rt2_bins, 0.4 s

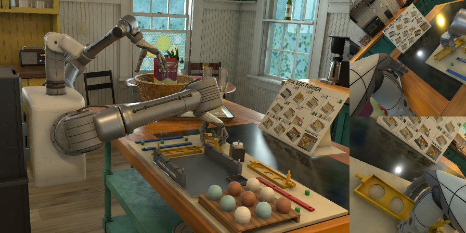R 702 34 28, 0 0 -100, 95 -31 0, 54, tips 13 15 134, 25 85 135, 6 85 135, -11 43 72. L 543 361 295, 0 0 -100, -94 34 0, 104, tips 9 10 133, 25 -112 135, 6 -113 135, -11 -113 131. Base. Camera -146 -1255 561, 44 86 -27, 89 -44 4

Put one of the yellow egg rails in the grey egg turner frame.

0 128 128 128 128 128 128 168 129 151 123 127 119 126 128 119 125 128 128 125 128 128 128 128 128 128 0 128 128 128 128 128 128 128 128 128 128 128 128 128 128 128
